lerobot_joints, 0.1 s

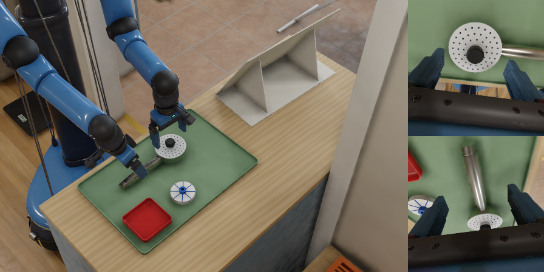R joints -31 40 39 18 -77 -87, 537 141 83, -13 28 -95, -91 -41 0, 94. L joints 9 7 95 0 -102 -167, 475 277 96, -1 0 -100, 37 -93 0, 94. Torso joints 831. Base. Camera 1564 23 1379, -62 21 -76, 33 94 -1
{"right_j1.pos": -31.2, "right_j2.pos": 40.1, "right_j3.pos": 39.0, "right_j4.pos": 18.3, "right_j5.pos": -77.5, "right_j6.pos": -86.7, "right_grip.pos": 100, "left_j1.pos": 8.8, "left_j2.pos": 7.3, "left_j3.pos": 94.5, "left_j4.pos": 0.0, "left_j5.pos": -102.2, "left_j6.pos": -167.2, "left_grip.pos": 100, "t1.pos": 831.2, "forward.pos": 0.0, "left.pos": 0.0, "turn_left.pos": 0.0}

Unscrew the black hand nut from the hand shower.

{"right_j1.pos": -30.4, "right_j2.pos": 38.3, "right_j3.pos": 42.4, "right_j4.pos": 18.2, "right_j5.pos": -78.9, "right_j6.pos": -86.0, "right_grip.pos": 100, "left_j1.pos": 7.6, "left_j2.pos": 7.3, "left_j3.pos": 94.6, "left_j4.pos": 0.0, "left_j5.pos": -102.3, "left_j6.pos": -167.0, "left_grip.pos": 100, "t1.pos": 831.2, "forward.pos": 2.8, "left.pos": 1.4, "turn_left.pos": 0.8}
